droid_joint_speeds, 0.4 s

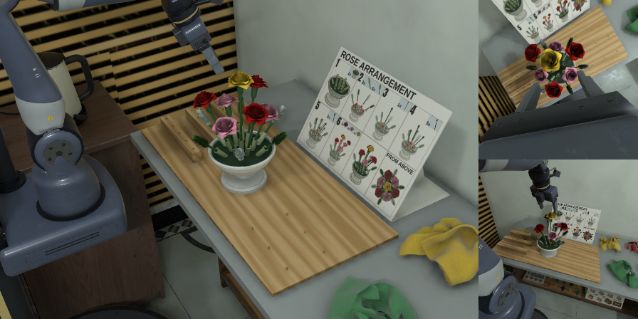R joints 5 0 95 -5 62 12, 447 -49 1202, 39 -12 -91, -25 -97 1, 76. Torso joints 543. Base. Camera -77 -1223 1841, 35 73 -58, 88 -47 -6

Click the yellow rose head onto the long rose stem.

[0.03, -0.29, 0.21, 0.02, 0.07, -0.04, 0.31, 0.000, 0.000, 0.000, 0.000]
